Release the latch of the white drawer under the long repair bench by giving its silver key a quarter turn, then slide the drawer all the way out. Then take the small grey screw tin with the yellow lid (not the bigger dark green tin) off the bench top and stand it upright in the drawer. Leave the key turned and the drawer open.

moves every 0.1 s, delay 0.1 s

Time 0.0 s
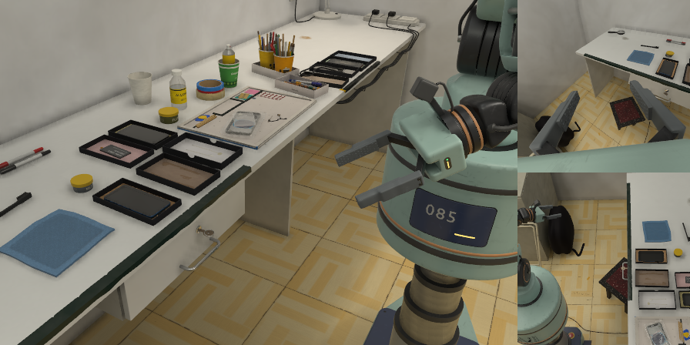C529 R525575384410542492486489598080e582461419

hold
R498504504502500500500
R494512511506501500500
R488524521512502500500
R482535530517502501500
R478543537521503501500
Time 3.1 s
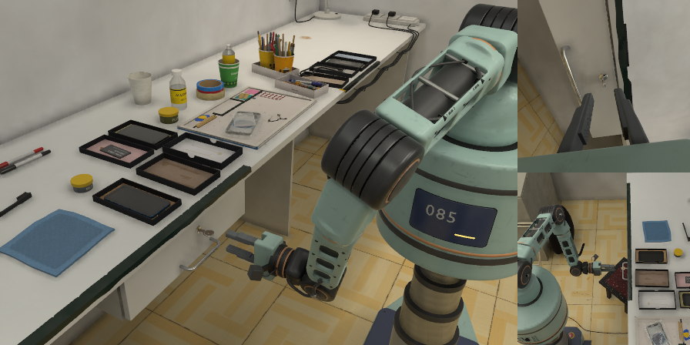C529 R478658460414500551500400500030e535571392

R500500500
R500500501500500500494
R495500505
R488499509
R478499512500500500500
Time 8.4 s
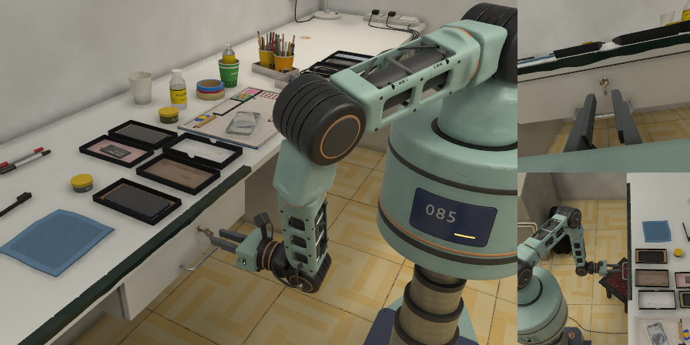C529 R473658462413505550549493587022e520564409

R502507491523492466500
R501508494524490463500
R500508493524488463500e504466491
R501508493524487463500e505467492
R500508493523484464500e505467493
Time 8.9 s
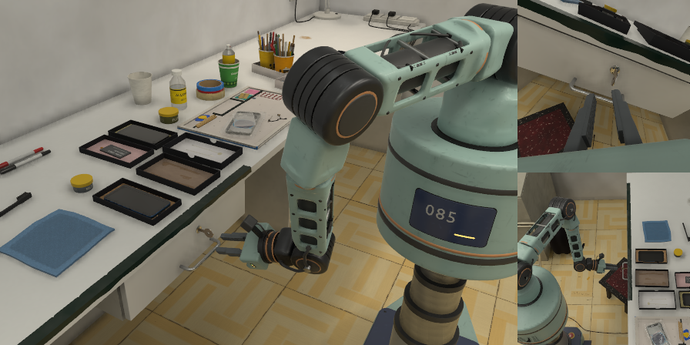C529 R473662459417535544519444581022e522551404

R500508493522482464500e507470492
R499508494521479465500e505473496
R499507495520478465500e505474497
R498508496519477466500e504478498
R496509498517478468500e503484499
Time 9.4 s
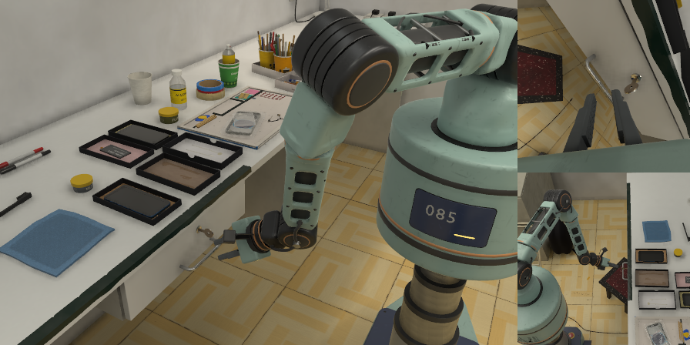C529 R473666456432564536461427555022e525539401

R488515504513483476500e497498504
R482520510508490485500e491511510
R479522512504496493500e488519513
R482520511
R486516508
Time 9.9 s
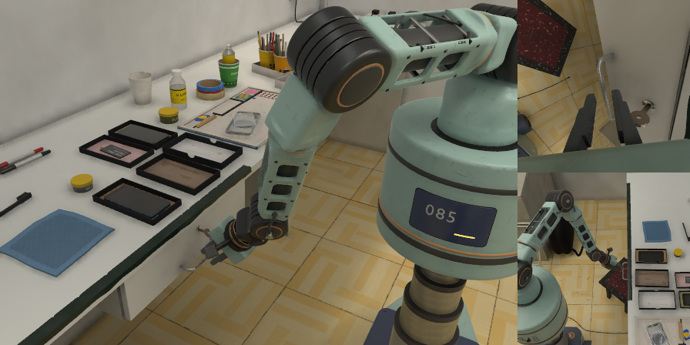C529 R466673460443574535436433538022e522543405

R490512506500500500478
R493507504
R497503502
hold
hold
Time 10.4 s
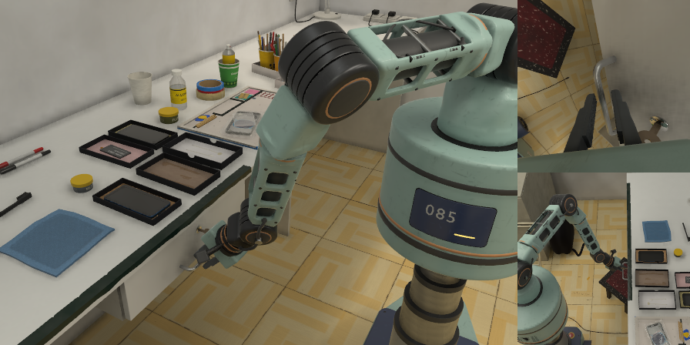C529 R463677461443574535436433538008e520547407

hold
hold
hold
R506499498
R513499494
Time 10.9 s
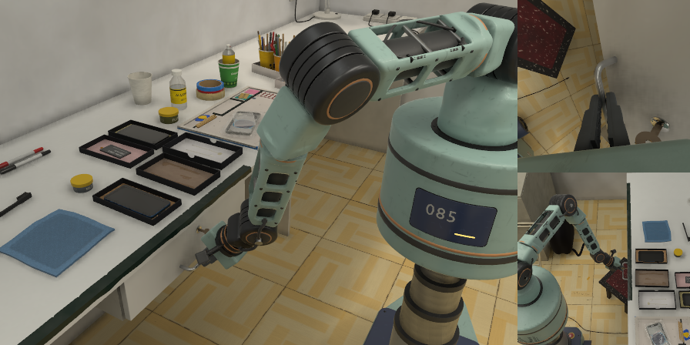C529 R463677461443574535436433538007e520547407

R524499487
R536499480
R545499475
R549499473
R551499471
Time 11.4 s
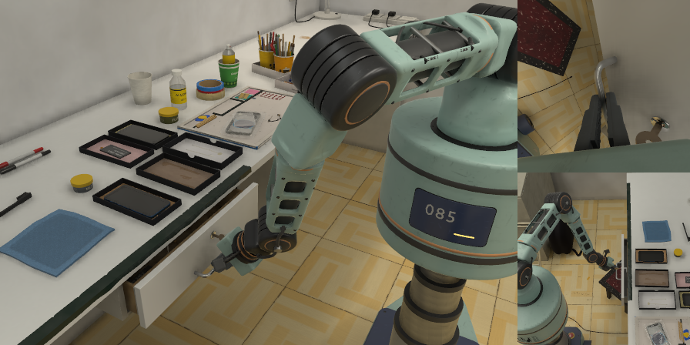C529 R476677454442574535437433538008e526546398

R552499471
R552499471
R552499471
R552499471
R552499471
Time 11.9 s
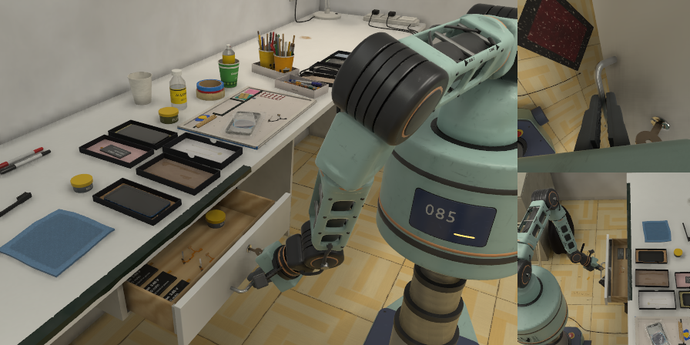C529 R496677442442574535437432538008e539545385

R552499471
R551499471
R549499473e539498475
R545499475e537497478
R538499479e531498483
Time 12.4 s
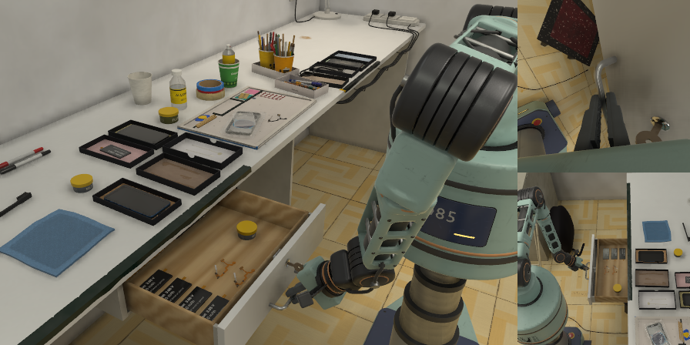C529 R515677430442574535437433538008e554545374

R531499483e525497487
R525499487
R521499489
R516499492
hold
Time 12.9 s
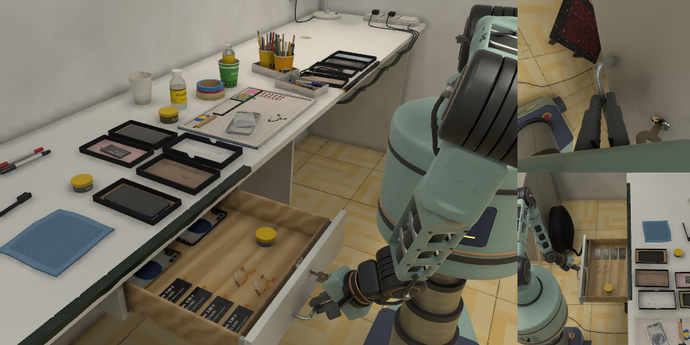C529 R523677425442574535437432538008e562544370

hold
R505499498
R501500500499500499516
hold
hold
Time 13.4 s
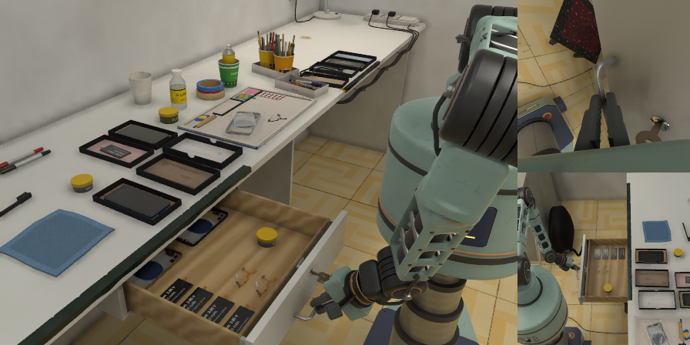C529 R523677425443574535436433538007e562544370

hold
hold
hold
R500498500
R505491497
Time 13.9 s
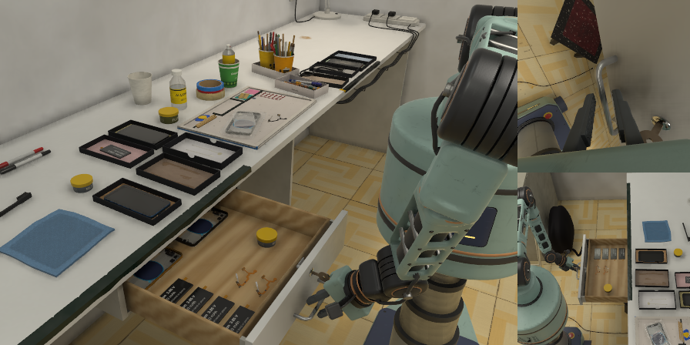C529 R524677425443574535436433538024e561544370

R509481493499501501500
R506464489494506503500
R497451488490511505500
R485441490485517507500
R476441495483519508500
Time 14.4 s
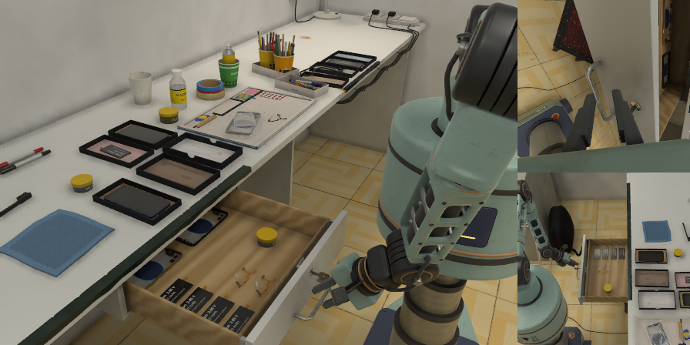C529 R524664421443575534442434548024e563532371

R464449504483519508500
R453461514485517507500
R446474525487515506500
R443484530489513506500
R442489533490512506500
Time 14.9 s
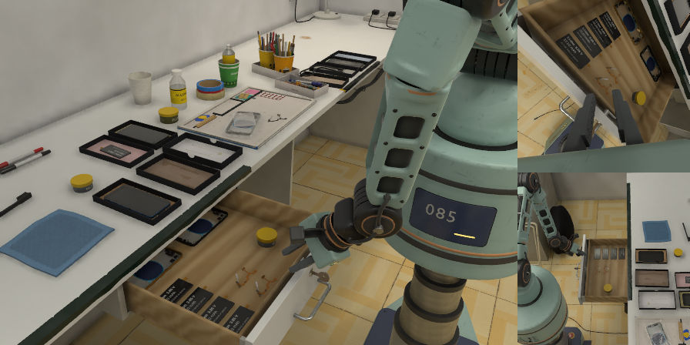C529 R507646426443576531465443575024e551508387

R441491535490511505505
R440490535490511505500
R441490536490511505513
R441490535490511505500
R442490534490511505509
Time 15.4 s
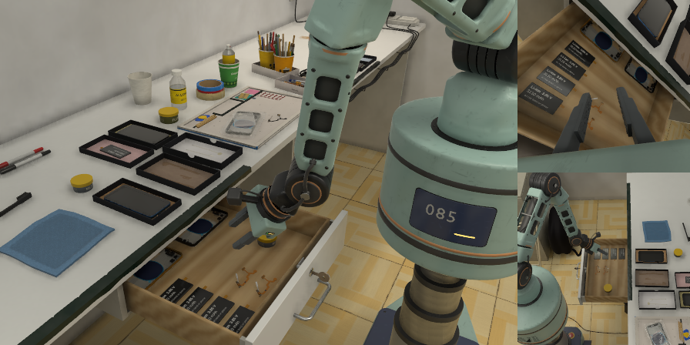C529 R479641443442576530486455588037e531504411

R441490534490511505500
R442490534490511505508
R442490534490511505500
R442490535489511505508e482504538
R442490534490511505500e483507536
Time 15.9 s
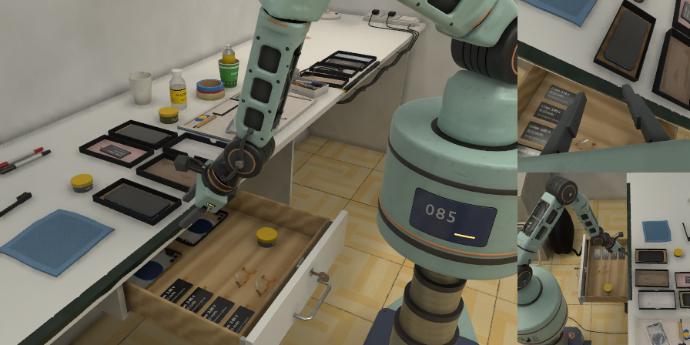C529 R456638456442576528502467594058e523503427

R441490534490511505505e484510534
R441490534490512505500e484512533
R441490535490512505500e485515529
R442490534490511505500e485519525
R443490533490511505500e486522520
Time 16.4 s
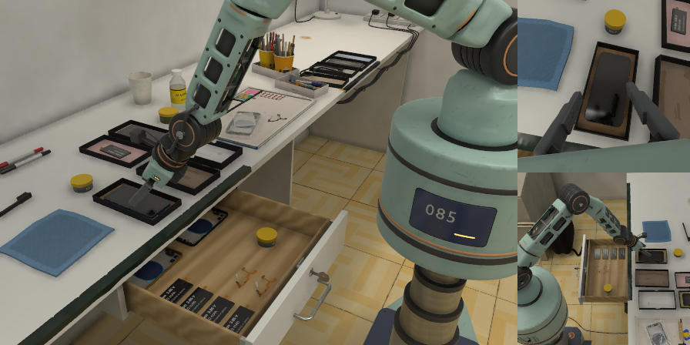C529 R427633473441576527523484596068e514509443

R447491532490510505500e487525515
R452491529491509505500
R461492523493507504500
R470495516495506503500
R480497511
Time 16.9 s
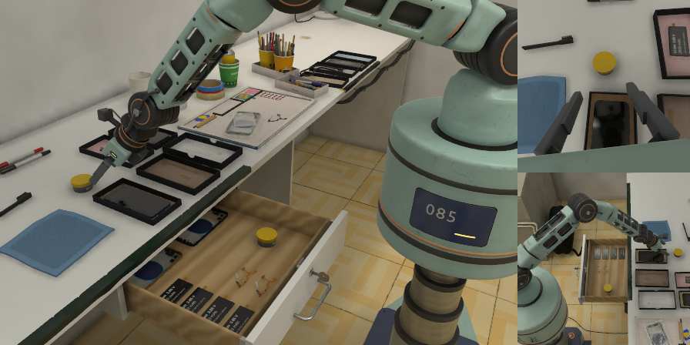C529 R409630485440576526535496594068e510518447

R489498507499502501500
R493498504499501501500
R496499502
R496499503499501501500
R496499503
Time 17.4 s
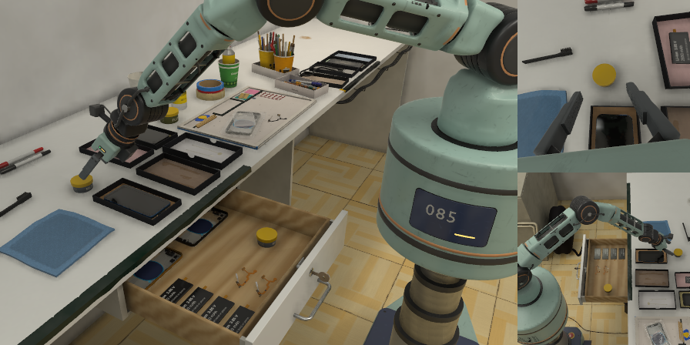C529 R404630487439575525538499592068e509523447

hold
hold
R500499500
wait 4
R501499501
hold
hold
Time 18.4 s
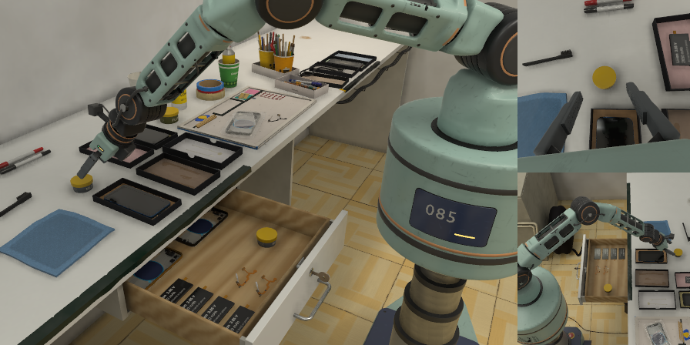C529 R403629488439575526539500592068e508524448

R500499500
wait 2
R495506503
R489513505
R483521508
R479524509
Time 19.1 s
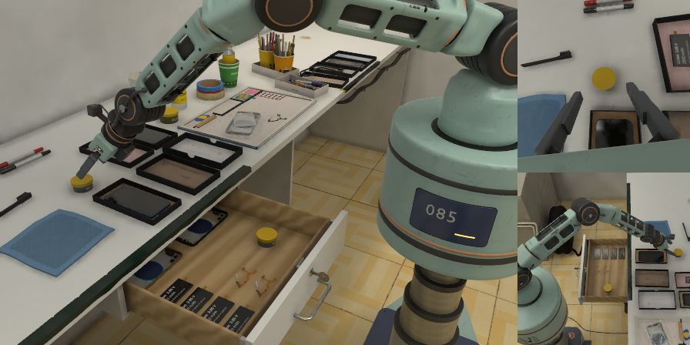C529 R401632489439575526539500592068e507530448

R480523509
R483520508
R487516506
R490512504
R494507503
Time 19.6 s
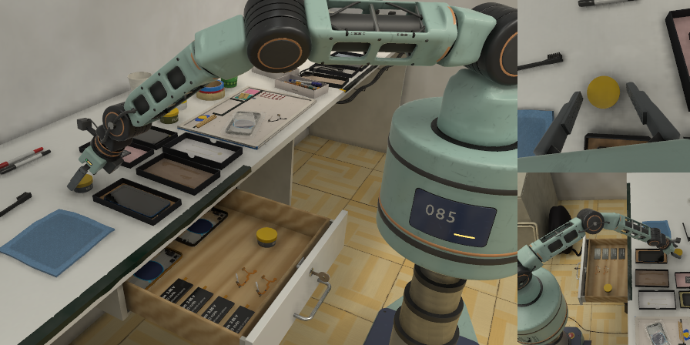C529 R393641493439575526539500592068e505546450

hold
hold
R500499500500500500460
R500500500500500500460
R500500500500500500460
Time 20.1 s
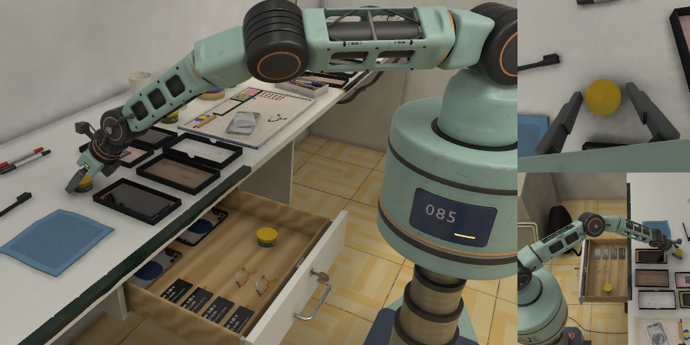C529 R392642493439575526539500592068e505548450

hold
hold
hold
hold
R500499500500500500460
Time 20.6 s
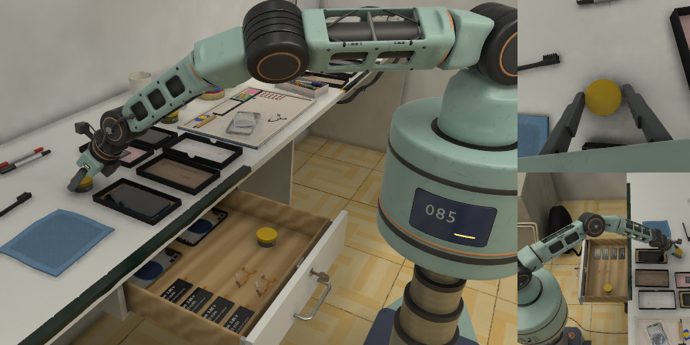C529 R392643493439575526539500592050e505548450

R500499500500500500490
R500499500500500500490
R500500500500500500490
hold
hold
R501499500
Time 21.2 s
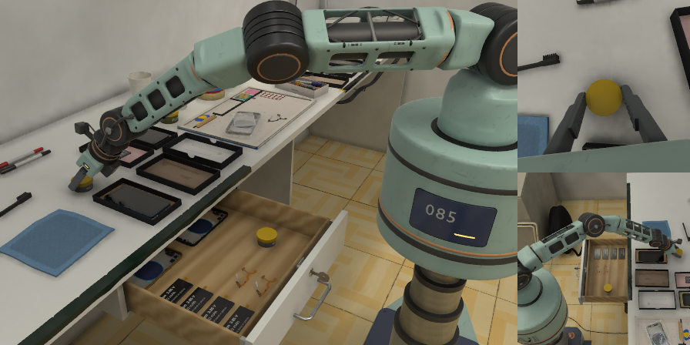C529 R392643493439575526539500592050e505548450

hold
hold
hold
hold
R500499501
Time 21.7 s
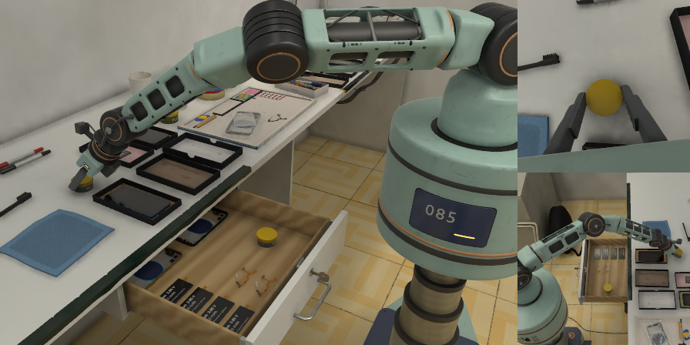C529 R392643494439575526539500592050e505548450

hold
hold
hold
hold
hold
R500499499
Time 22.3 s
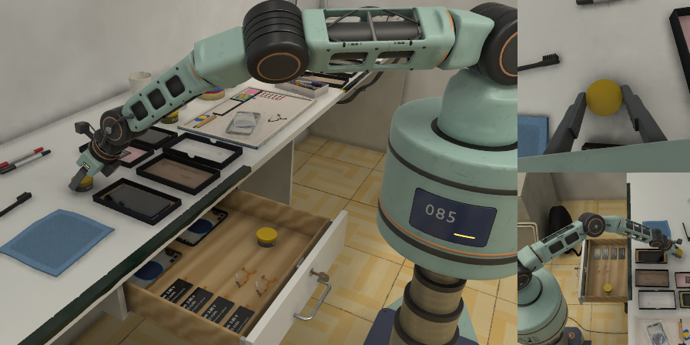C529 R392643493439575526539500592050e504548450

R501499500
R501496500
R503491500
R504483499
R507476497
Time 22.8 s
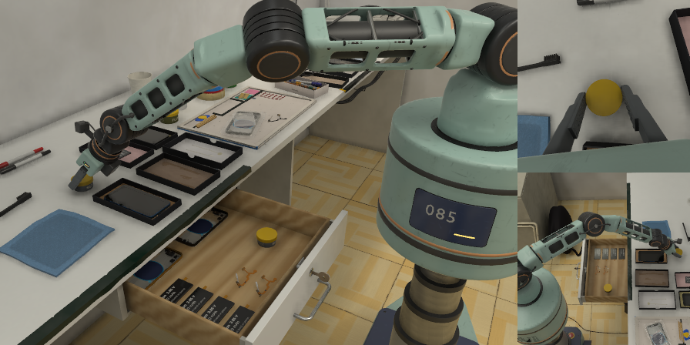C529 R393641493439575526539500592050e505545450

R507473497
R507476498
R504484499
R502492500
hold
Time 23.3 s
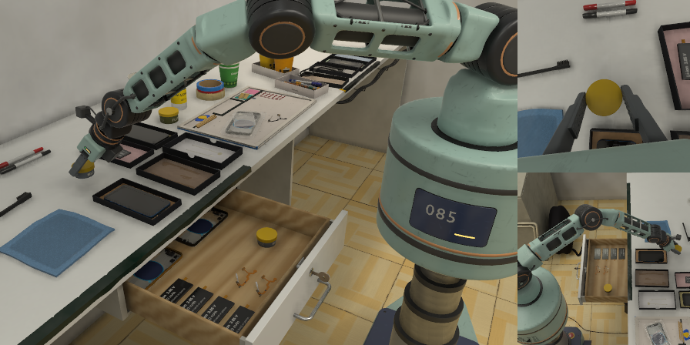C529 R395632492439575526539500592050e506535448

hold
hold
hold
hold
hold
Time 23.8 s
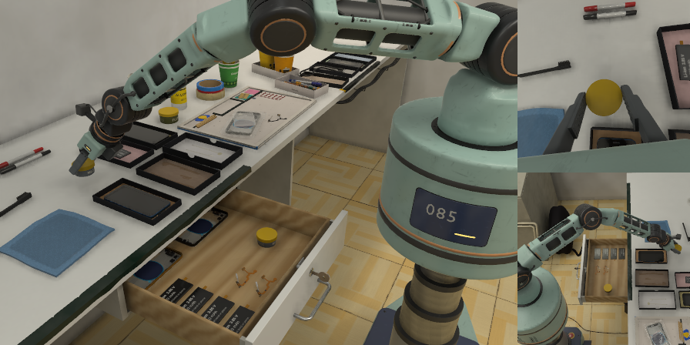C529 R395631492439575525538500592050e506535448

R500499502
R499500502
hold
hold
R500499499
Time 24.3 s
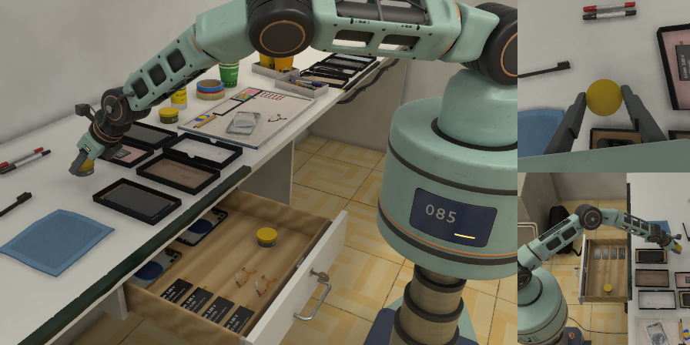C529 R395632492439575526539500592050e506536448

hold
R503499498
R512499496
R525499492
R542500487500501500500
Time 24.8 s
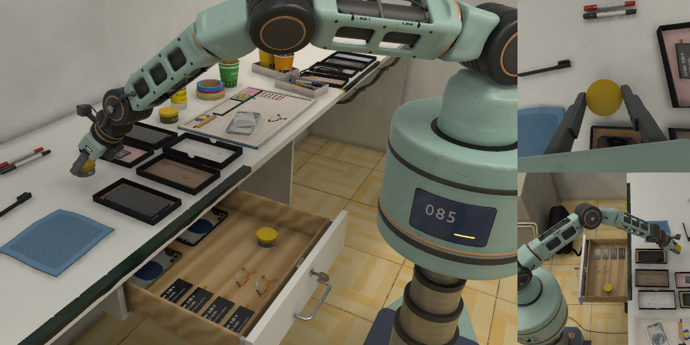C529 R398632491439575526539500592050e507531448

R555500482
R563501477e515444518
R566500475e516450520
R566501474500501500500e516458515
R566501475e515465511
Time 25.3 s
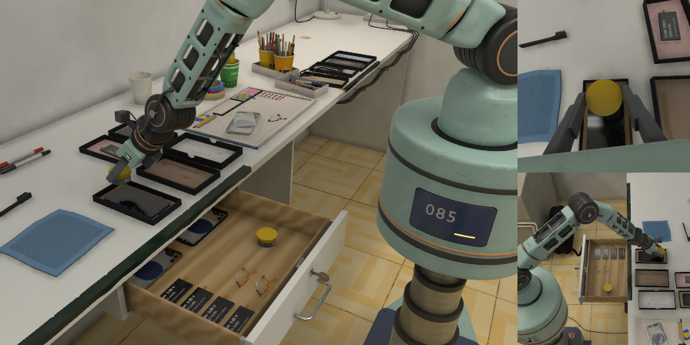C529 R424632481439575526540500592050e513509455

R566501477e514470506
R566501477499501499500
R566501477
R566502477
R566504478500501500500
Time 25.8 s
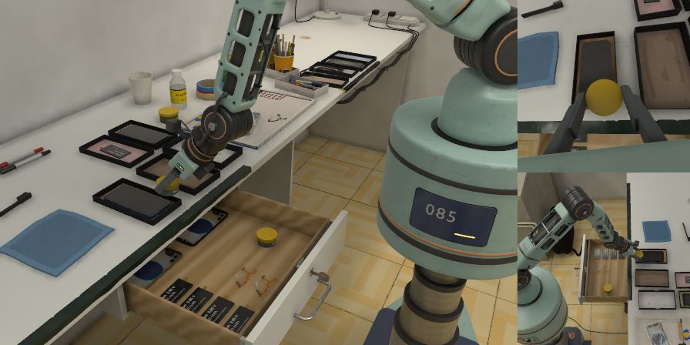C529 R452632470440575527541500591050e519497456

R563509479
R555521481
R545534484500501499500
R529547490
R517553495
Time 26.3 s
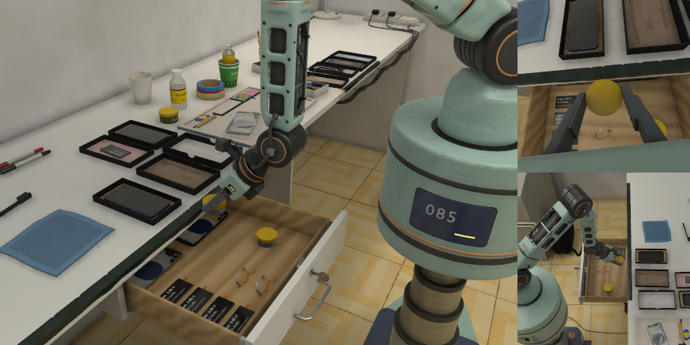C529 R473640463440575528542500591050e518499454

R506556498
R502556499
R500552499
R500546499
R501533500
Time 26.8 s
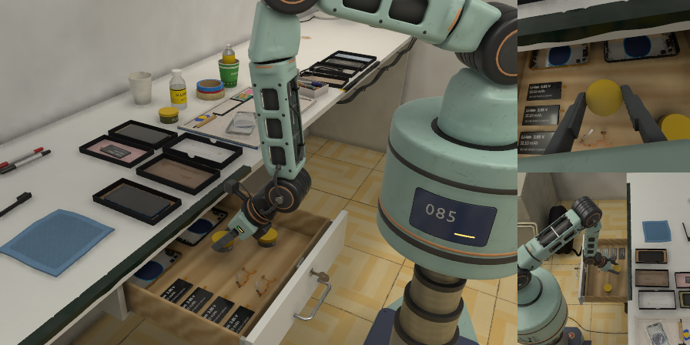C529 R476666461441576528542500591050e507526452

R501521501
R501510501
R500504501
hold
hold
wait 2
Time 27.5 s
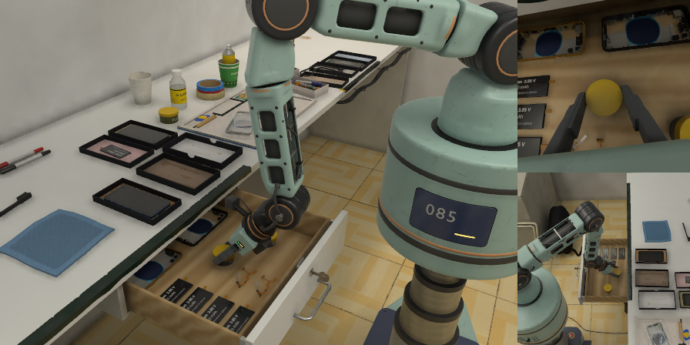C529 R476671462440575528542500591050e506532452

R501500500
hold
hold
hold
R501500500500500500516
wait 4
R500499500
